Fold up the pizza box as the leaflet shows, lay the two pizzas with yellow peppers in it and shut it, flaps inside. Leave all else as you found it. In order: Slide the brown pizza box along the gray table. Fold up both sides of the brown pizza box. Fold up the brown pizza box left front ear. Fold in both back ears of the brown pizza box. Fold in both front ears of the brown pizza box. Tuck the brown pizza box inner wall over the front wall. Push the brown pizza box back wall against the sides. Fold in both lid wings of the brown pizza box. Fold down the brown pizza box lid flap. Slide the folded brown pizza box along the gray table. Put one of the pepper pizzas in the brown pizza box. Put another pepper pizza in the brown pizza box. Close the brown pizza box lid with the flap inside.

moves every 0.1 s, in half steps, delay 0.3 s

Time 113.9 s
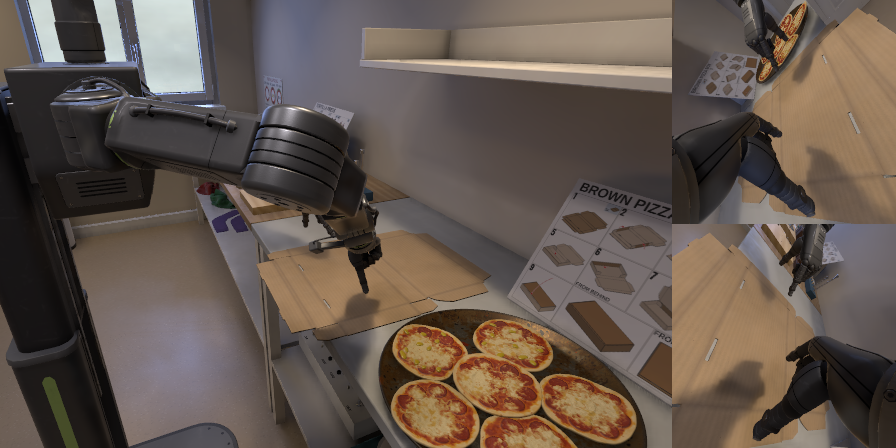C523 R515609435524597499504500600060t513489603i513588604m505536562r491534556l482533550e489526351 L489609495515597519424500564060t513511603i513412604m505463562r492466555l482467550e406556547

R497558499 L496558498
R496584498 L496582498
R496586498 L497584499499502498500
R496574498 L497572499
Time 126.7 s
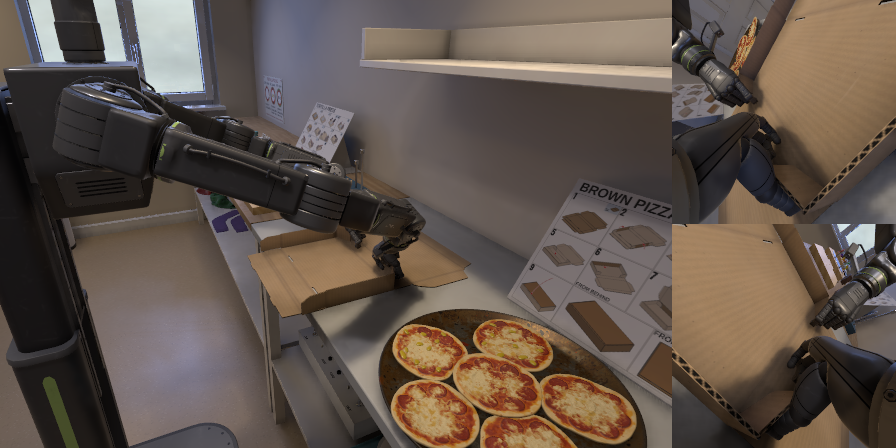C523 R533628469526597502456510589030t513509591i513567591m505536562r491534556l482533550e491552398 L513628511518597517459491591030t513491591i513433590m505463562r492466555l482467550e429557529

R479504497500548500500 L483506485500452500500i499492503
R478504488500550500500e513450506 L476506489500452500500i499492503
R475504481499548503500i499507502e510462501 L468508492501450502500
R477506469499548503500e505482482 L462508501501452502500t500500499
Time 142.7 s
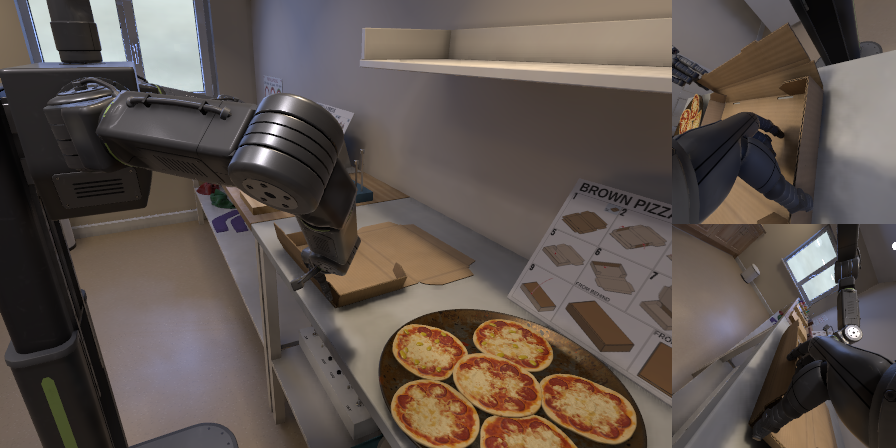C523 R490611434512593535452474584060t513490603i513588604m505537562r491534556l482533550e488524350 L490623509519596520523476594055t513507603i515416605m505463562r492466555l482467550e426543539

Ri499494501 Li502508502
Ri498494501
Li501508501
Ri498495501 Lt500499500
hold
Ri499495501
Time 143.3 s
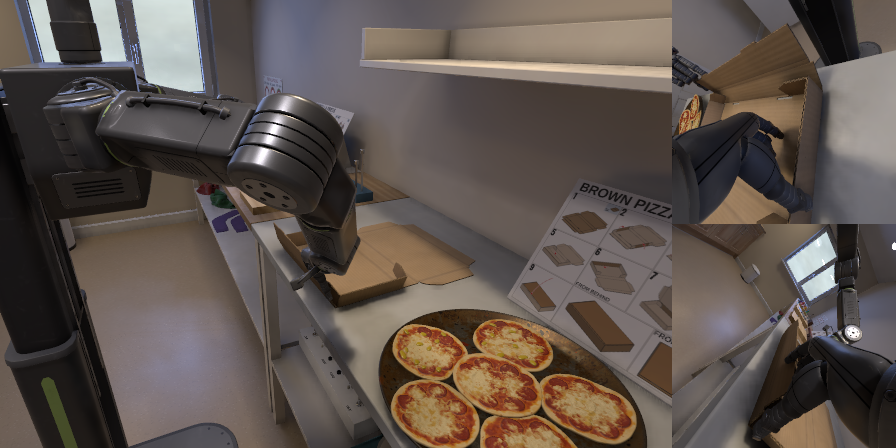C523 R490611434512593535452474584057t513490603i513582605m506537563r491534556l482533550e488524350 L490623509519596520523475594054t512507603i514417606m505463562r492466555l482467550e426543539

Li502508502
hold
Rm499500500
Ri499498500 Lt500499501i501508502
Ri498499500
hold
Rm500500499 Lt500499500
Ri498500500
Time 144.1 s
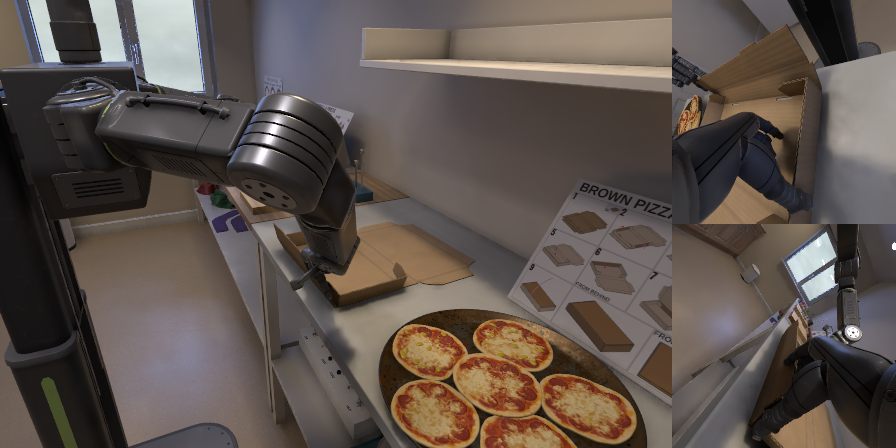C523 R490611434512593535452474584056t513490603i513579606m505537563r491534556l482533550e488524350 L490623509519596520523475594054t513507603i513417605m505463562r492466555l482467550e426543539

Lt501499500
Ri499501499
hold
Ri499502499
Li502507502
R520504501505496504500i498501500 Li501507501
R541508497516490509500m500500501e499530498 Lt499499500e507506493
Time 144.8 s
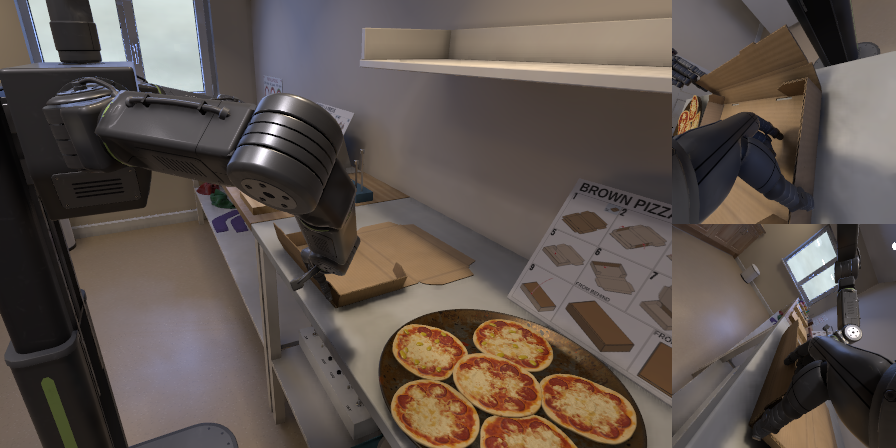C523 R490611434512593535452474584056t513490603i513580606m505537562r491534556l482533550e488524350 L490623509519596520523475594054t514507603i513417606m505463562r492466555l482467550e426543539

R551510497519482511500e502540506 Li501506501
R548514500521476510500i498499500e507542517 Li502506501
R534518511517476508500m501498501
R519520526514478507500
R507520539511488505500i498497500 Li503507502
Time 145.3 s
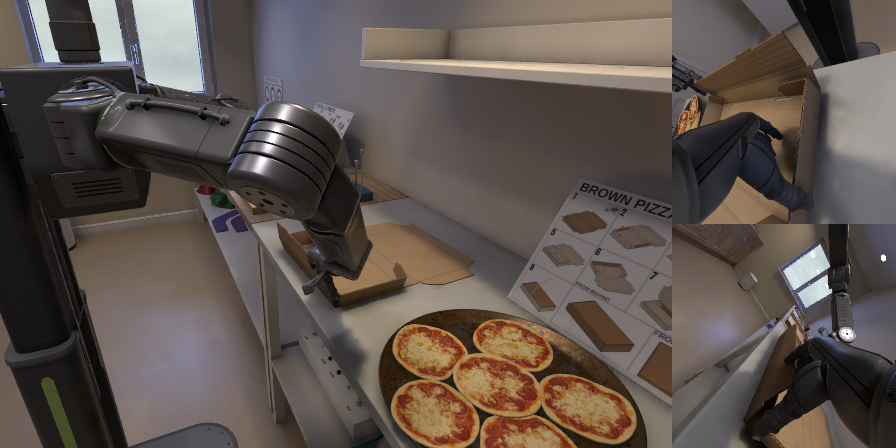C523 R495610434505590543447466578058t513490603i513583605m505538561r491534556l482533550e488528351 L490623509520596521523475594054t513507603i512417605m505463562r492466555l482467550e426543539

R495518547506500506500m500499503 Li503507502
R497518545502514503500m500499504 Li503507502
R499518539497528502500m499500508
R507518532491536504500i497499500m500500509 Lt498499499
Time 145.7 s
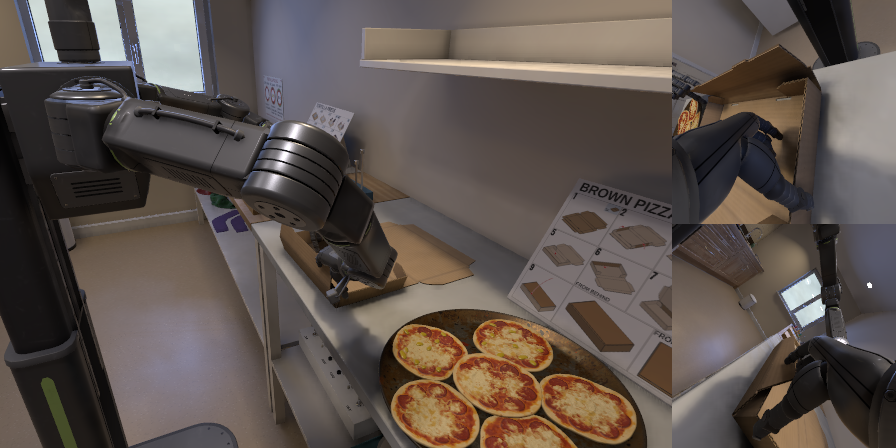C523 R497611437497586550440458568056t513490603i513581606m506536557r491534556l482533550e490531355 L490623509520596521523475594054t514507603i513418605m505463562r492466555l482467550e426543539

R510520527484540506500t500502501m500500510 Li502505501
R514524524477540505500i496497501m500500510
R514518522472536504500t500503501i498500500m500502507 Lt500499501i502505501
R514514510466536503500t500505502m500501500 Lt501499501i502505501
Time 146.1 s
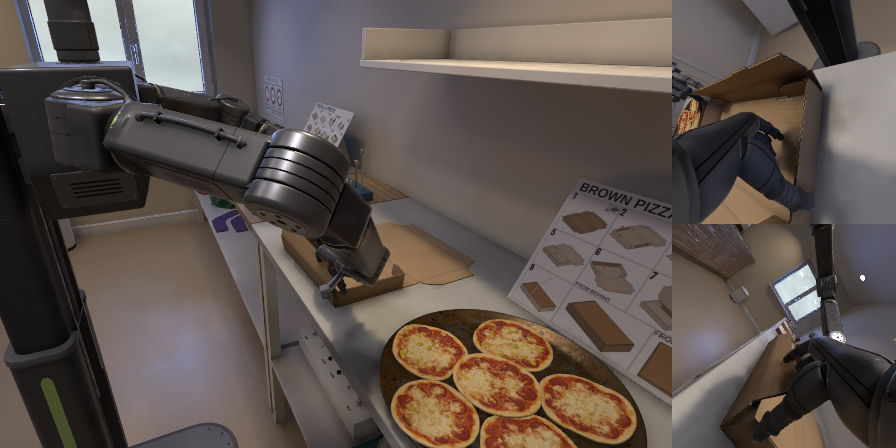C523 R497611442502586550449457575058t513488603i516582605m505535555r491534556l482533550e490533355 L490623509520596521523475594053t514507603i513419606m505463562r492466555l482467550e427543539

R511512498465536502500t501505502i496500499m500501498 Li502504501
R506508491468542499500m500500496
R501506490474546498500t502504501i496497500
R496506493482548498500t501501500i496494501 Lt499503500
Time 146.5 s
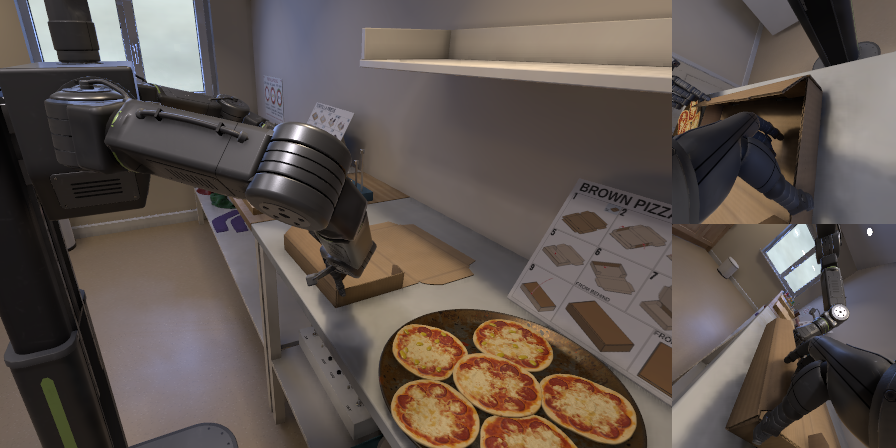C523 R499614444508593537467468589060t511487602i514583605m505536566r491534556l482533550e491530357 L490623509520596521523475594054t514507603i513419606m505463562r492466555l482467550e426543539

R492506498488550496500t500498500i496491502 Lt499505500
R488510508492546496500i496489502 Lt499504500i503505501
R487512516494540494500i497488503 Lt499502500
R490514525497522495500t500499500i498487503
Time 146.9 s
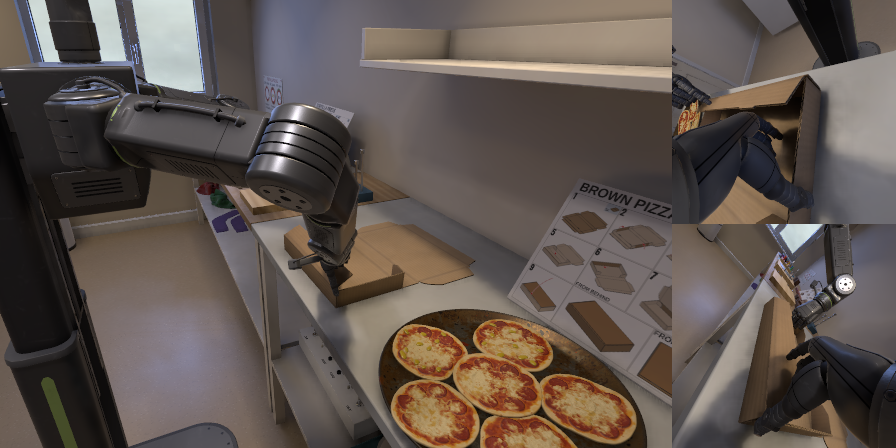C523 R498614442516597519492482598058t513492604i513589603m505536562r491534556l482533550e490529354 L490623509520596521523475594054t514507603i512417605m505463562r492466555l482467550e426543539

R494518535497502495500
R498520537495486496500
R502522535493480497500i502496501
R504520524493484500500i502499500 Li503505501
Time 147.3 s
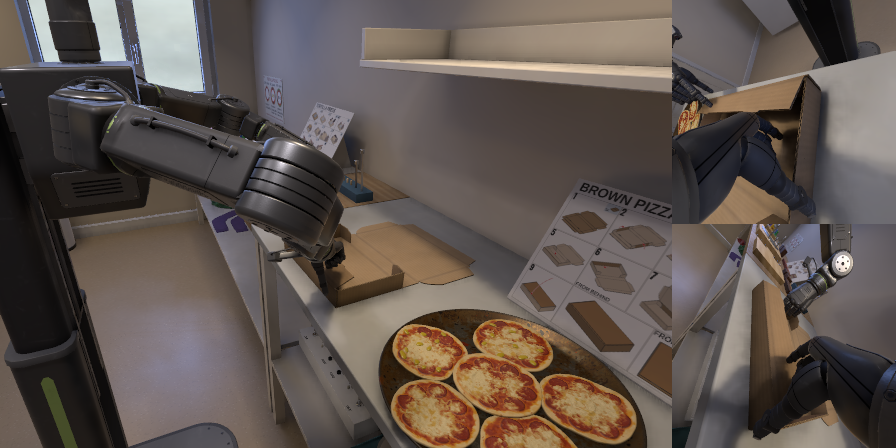C523 R495614444522597513510484598057t513490603i510583605m505536562r491534556l482533550e488535353 L490623509520596521523475594059t513512603i513417605m505463562r492466555l482467550e426543539

Ri502502500 Lt498498501
Ri503503500 Li502506502
Ri504504500 Lt498497501
Ri505504500 Li502507502
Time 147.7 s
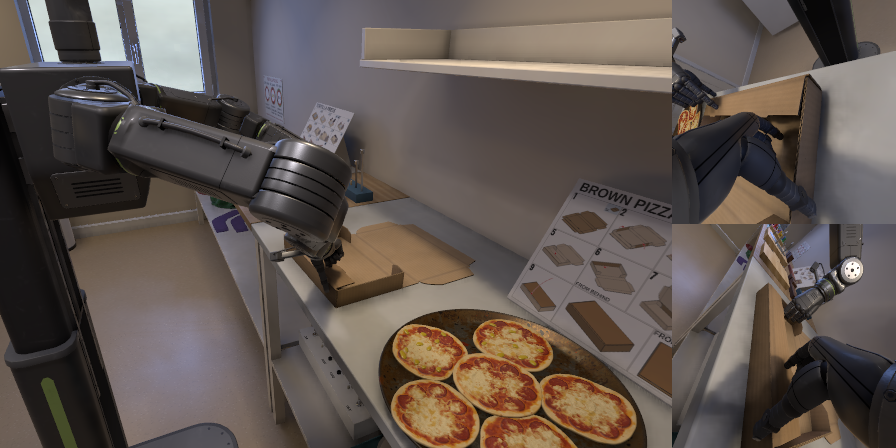C523 R495616449523596514502485599054t513489603i510575606m505536562r491534556l482533550e491536358 L490623509520596521523475594059t514512603i513417605m505463562r492466555l482467550e427543539

Lt498497501
Ri505503500
Ri505502500 Li502506501
hold
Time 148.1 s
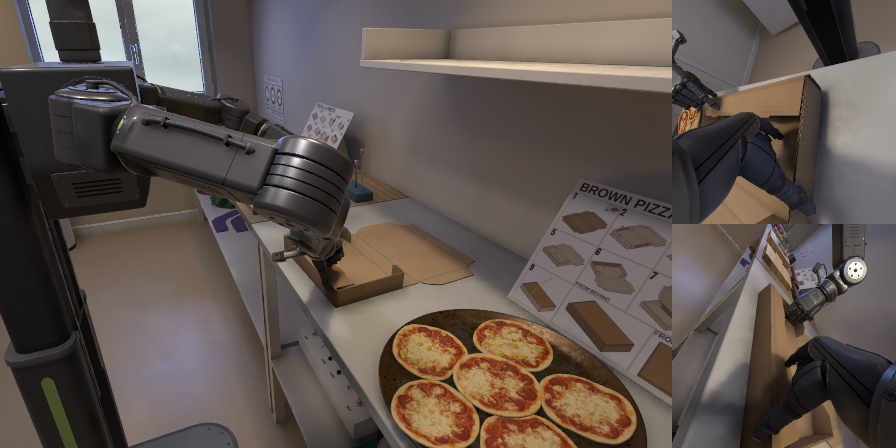C523 R495616449523596514501485599056t513489603i510579606m505536562r491534556l482533550e491535359 L490623509520596521523475594058t513511603i513417606m505463562r492466555l482467550e426543539

Ri505501500 Lt498497501i502505501
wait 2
Ri505498501
Ri504498501 Lt498497501
Ri504497501 Li502506501
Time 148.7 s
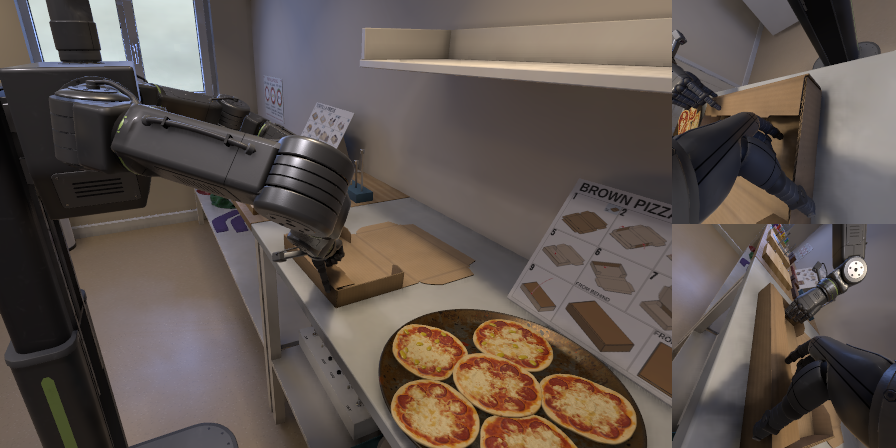C523 R496616449523596514501486599058t513489603i513583605m505536562r491534556l482533550e491535359 L490623509520596521523475594058t513511603i513417605m505463562r492466555l482467550e426543539

Ri504496501
hold
Ri504496501
Ri504495502 Li502507502
Ri503495502 Li502508502
Ri503494502 Lt498497501
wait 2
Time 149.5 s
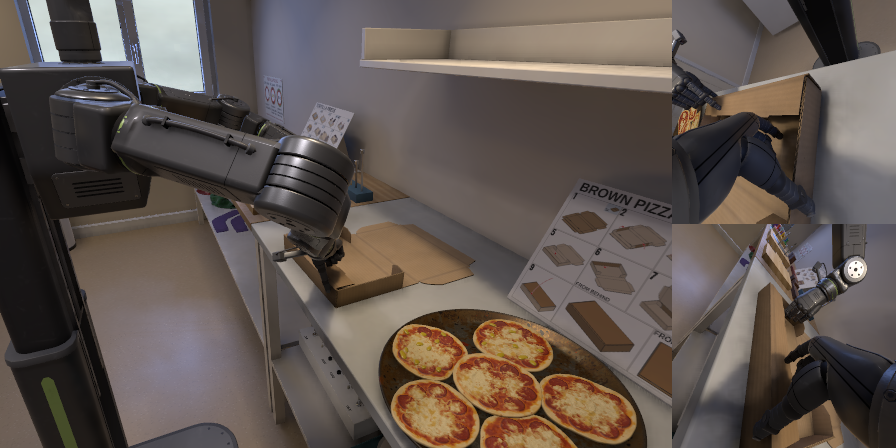C523 R496616449523596514501486599057t513489603i513583605m505536562r491534556l482533550e491535359 L490623509520596521523475594058t513511603i513417605m505463562r492466555l482467550e426543539

Ri503495501
hold
Ri503496501 Lt498496501
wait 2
Ri503496501
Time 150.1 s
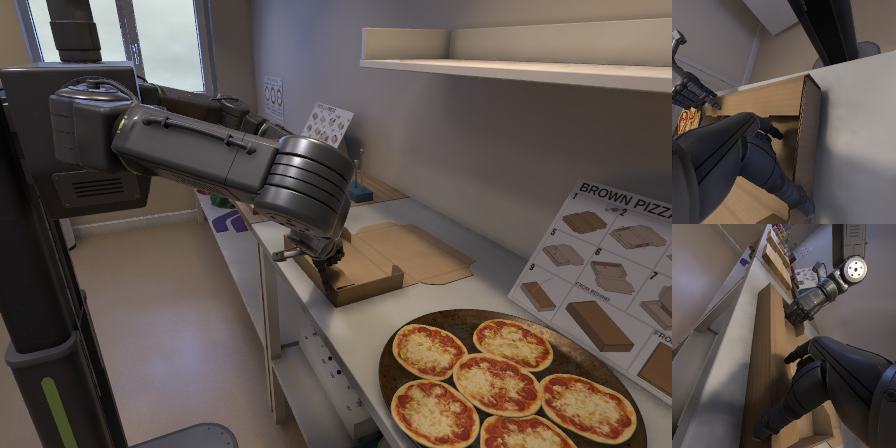C523 R496616449523596514501486599057t513489603i513582606m505536562r491534556l482533550e491535359 L490623509520596521523475594057t513510603i513417605m505463562r492466555l482467550e426543539

hold
Ri503497501
R499510503494498502500 L502528506509498499500
R501514509487494509500 L500528507509494499500t497498500
R502518513478492517500 L497528507509488499500
R502522513468492524500i503497500 L496528508509482499500
R502524511462494525500i503499500 L494528509509476499500t499499500
R503522505462496525500e516414633 L494528509510478501500
